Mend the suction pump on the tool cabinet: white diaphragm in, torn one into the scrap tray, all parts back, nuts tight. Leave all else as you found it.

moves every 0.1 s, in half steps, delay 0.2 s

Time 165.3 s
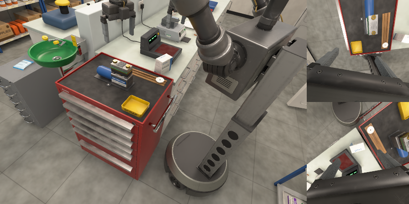C546 R541591488500600500427500432110e606516500 L475582417500600500573500568110e515512368

hold
B500500503
B500500509
B500500519
B500500530
L499500496 B500500539
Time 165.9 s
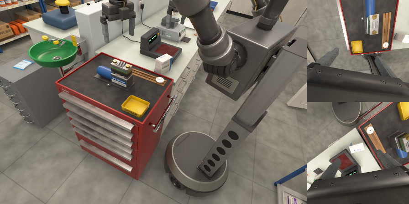C546 R540591487500600500428500431110e606516500 L475582415500600500572500569110e516512367

R499500496 B500500547
B500500555
L502500499 B500500563
R501498497 L503500498 B500500569
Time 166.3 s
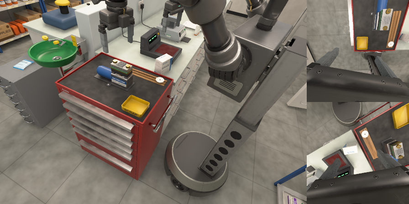C546 R531592472500600500438500421110e594516495 L477582392500600500562500579110e525512350

L502498496 B500500574
B500500579
B500500583
B500500584
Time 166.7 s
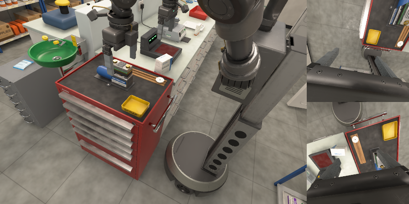C546 R523591449500600500456500410110e580516484 L487582359500600500544500590110e543512329

L503500501 B500500585
B500500584
B500500582
B500500580
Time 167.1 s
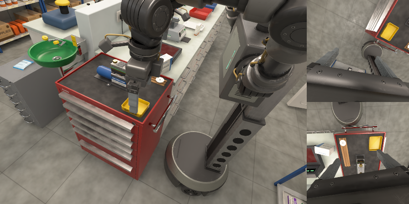C546 R519591421500600500479500402110e566516469 L507582325500600500521500598110e568512309

B500500575
B500500572
B500500566
B500500558
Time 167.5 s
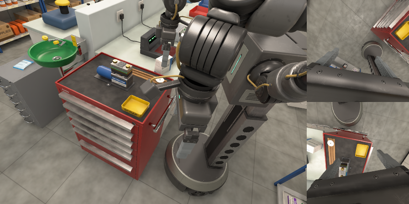C546 R522591399500600500499500400110e558516457 L528582302500600500501500600110e588512299

R499500503 B500500551
L497498502 B500500541
R498500504 B500500533
L498500504 B500500523
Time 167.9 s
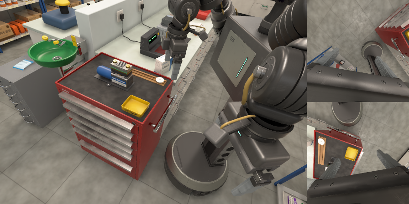C546 R527591379500600500517500401110e553516441 L551582285500600500483500599110e614512293

R498500504 L498500504 B500500514
hold
L497498502
hold
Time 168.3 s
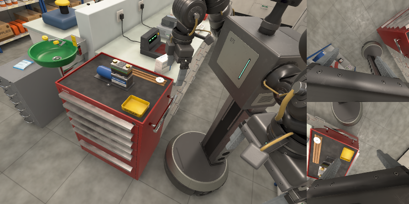C546 R529591375500600500521500402110e552516437 L557582282500600500479500598110e619512292

hold
hold
hold
R490504514500534500483e495496513
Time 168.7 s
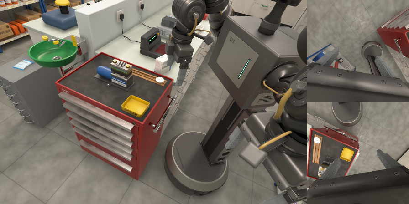C546 R529591375500600500521500402110e552516438 L556582282500600500479500598110e619512292

R478506532500568500500
R471508542500590500500
R467510547500600500500
R467512547500604500500
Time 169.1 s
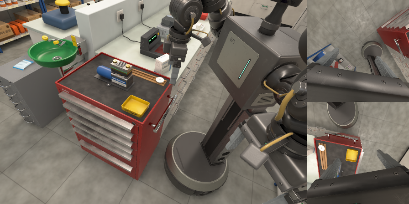C546 R526592379500600500490500400103e550515440 L557582282500600500479500598110e619512292

R469512546500602500500e466510538
R470510545500604500500e477502538
R470508545500604500500e480502538
R469510546500604500500e482502537
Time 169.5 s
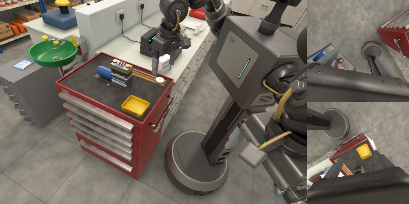C546 R519595389500600500420500441093e540518450 L556582282500600500479500598110e619512292

R467512547500604500500e479506536
R469510546500604500500e483502536
R469510546500604500500e481506535
R469510546501604502500e485502535
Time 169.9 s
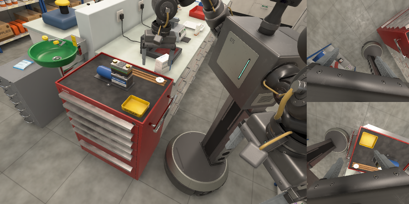C546 R512597399500600500401500511093e536519458 L556582282500600500479500598110e619512292

R470510545500604500500e482508534
R469510546500604500500e487506534
R467510547500606500500e487508534
R468510544500604500500e490504531
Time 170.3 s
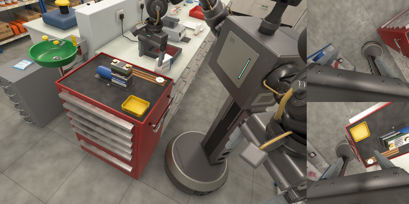C546 R507599407500600500428500569093e534520464 L556582282500600500479500598110e619512292

R469512546500604500500e487508531
R469510546500604500500e487510531
R469510546500604500500e491508528
R468510544500604500500e489510530
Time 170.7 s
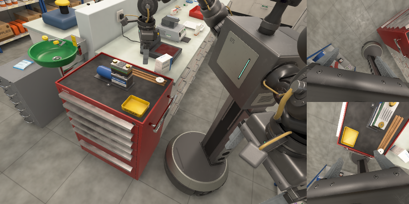C546 R499602418500600500504500600093e530522473 L556582282500600500479500598110e619512292

R469510546500604500500e489510527
R469510546500604500500e489510527
R469510546500604500500e488514528
R469512546500604500500e490510524
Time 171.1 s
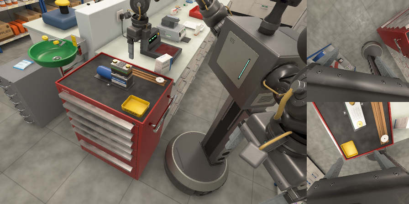C546 R493604426500600500564500577093e529524478 L556582282500600500479500598110e619512292

R469512546500604500500e490512524
R469510543500602500500e490514521
R469510546500604500500e492512520
R469512543500604500500e491514518
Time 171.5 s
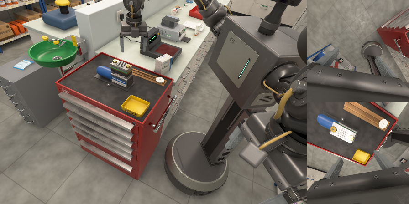C546 R487606435500600500599500513093e527526483 L556582282500600500479500598110e619512292

R472514541500604500500e491512518
R476520536500604500500e490516517
R478526532501598502500e485522517
R481538528500568500500
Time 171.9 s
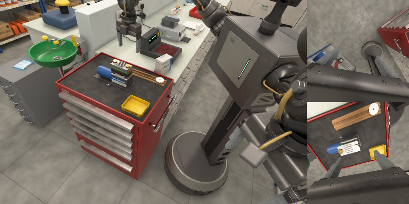C546 R480609445500600500575500434093e524530489 L556582282500600500479500598110e619512292

R484548523500534500500
R489552515500512500500
R494544509
R499526503
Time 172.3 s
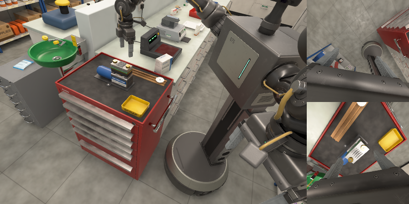C546 R477617450500600500550500414093e521535492 L556582282500600500479500598110e619512292

hold
hold
hold
hold
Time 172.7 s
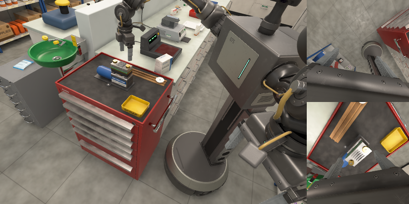C546 R476622450500600500550500413093e519539493 L556582282500600500479500598110e619512292

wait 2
R500500500
hold
R500500500500502500460
R504508492500508500460
R509518482500514500460
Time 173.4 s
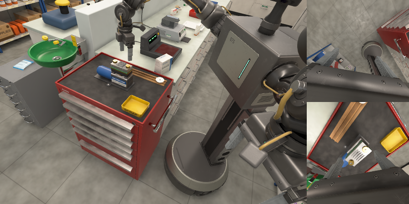C546 R476622450500600500550500413093e519539493 L556582282500600500479500598110e619512292

R511522478500516500460
R511520478500516500472
R511526480500520500500
R509534482500522500500
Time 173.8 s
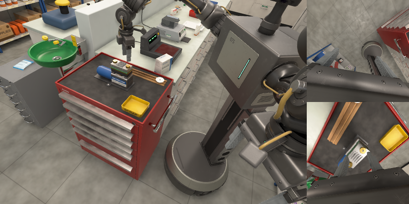C546 R478625447500600500543500410047e518541492 L556582282500600500479500598110e619512292

R506538488500516500500
R502534496e493516497
R500520500
hold
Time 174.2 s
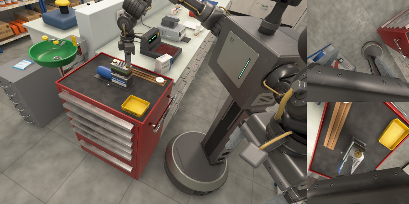C546 R480631444500600500530500405033e516546491 L556582282500600500479500598110e619512292

hold
hold
R500500500
R500500500500500500466
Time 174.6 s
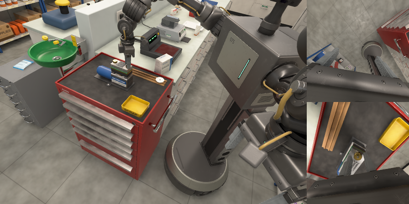C546 R480634444500600500530500405033e516546491 L556582282500600500479500598110e619512292

hold
R500500500500478500500
R500500500500434500500
R501500502500396500500e507480493
R501500502500378500500
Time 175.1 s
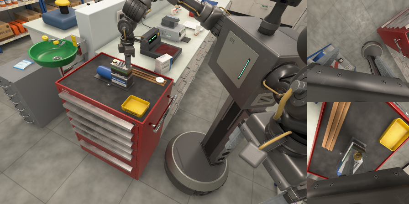C546 R479634444500600500535500406024e516546491 L556582282500600500479500598110e619512292

R501500502500376500500e504490495
R501500502500378500500e500502500
R501500502500378500500
R499500503500376500500e499500498
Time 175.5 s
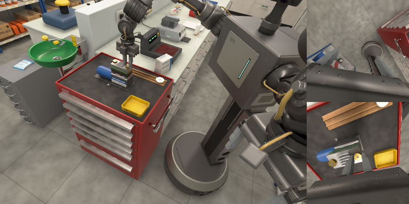C546 R480634443500600500595500469023e517543490 L556582282500600500479500598110e619512292

R498500501500378500500
R498500501500378500500e497506499
R498500501500378500500
R498500501500378500500e499502498
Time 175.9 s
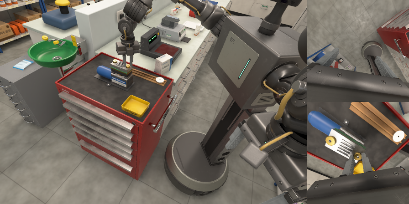C546 R480634443500600500584500554023e517543490 L557582282500600500479500598110e619512292

R498500501501378502500
R498500501501376502500e498504501
R498500501500376500500
R497500499500378500500e498502501
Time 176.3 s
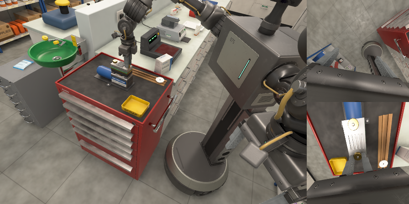C546 R480634444500600500512500599023e517543489 L557582282500600500479500598110e619512292

R497500499500378500500e498502501
R497500499498378501500
R497500499498378501500e501498502
R499502498500378500500e500502500
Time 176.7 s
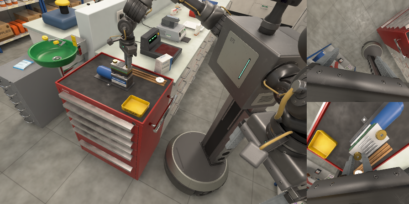C546 R480634444500600500432500573023e517543489 L556582282500600500479500598110e619512292

R499502498500376500500e498506501
R499502498500378500500
R499502498500378500500e498502501
R499502498500376500500
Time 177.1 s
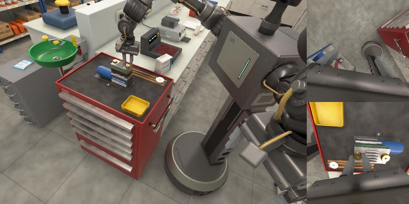C546 R480634444500600500400500495023e517543489 L556582282500600500479500598110e619512292

R499502498499400498511
R500502500499444498500
hold
hold
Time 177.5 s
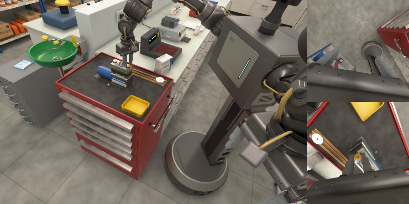C546 R480634444500600500432500427032e517542489 L557582282500600500479500598110e619512292

R502498499500522500500
R502498499500568500500
R500500500500604500500
R498502501500620500500
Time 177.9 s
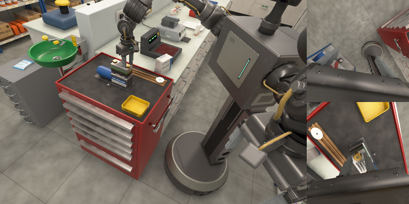C546 R480634444500600500430500429034e517542489 L556582282500600500479500598110e619512292

R498500501500622500500
R501500502500622500500
R502498499501622502500e498506501
R502500499500620500500e501498497
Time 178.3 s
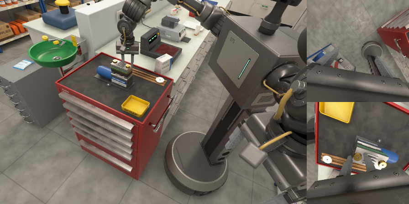C546 R479634444500600500401500512034e515548492 L556582282500600500479500598110e619512292

R500498500500620500500e502494496
R500500500500622500500e500500500
R500500500500622500500e501498497
R501502502500620500500e499500498
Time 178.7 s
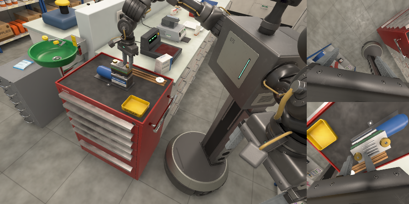C546 R480634444500600500436500577034e515548492 L556582282500600500479500598110e619512292

R501500502500622500500e501498497
R500500500500622500500e499502498
R500500500500622500500e501498497
R500500500500622500500
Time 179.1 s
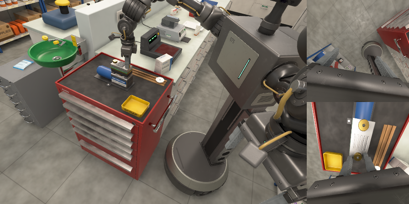C546 R480634444500600500529500596034e515548491 L556582282500600500479500598110e619512292

R500500500500622500500e501498497
R500500500500622500500e501498497
R499498503500622500500e502494499
R501500502500620500500
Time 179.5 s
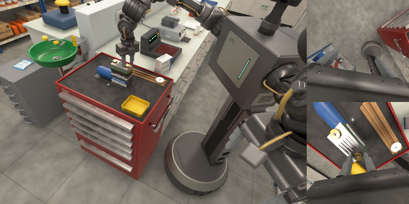C546 R479634443500600500592500539034e515548491 L556582282500600500479500598110e619512292

R501500502500622500500e499500498
R500500500500622500500
R500498500500622500500e502494496
R500500500500622500500
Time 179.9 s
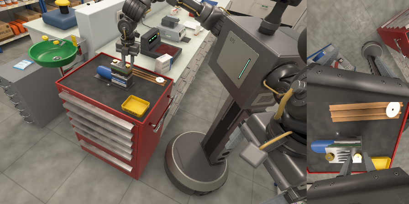C546 R480634444500600500594500465034e515548492 L556582282500600500479500598110e619512292

R500498500500598500466e498504501
R500502500499554498500
hold
R501500502500502500500
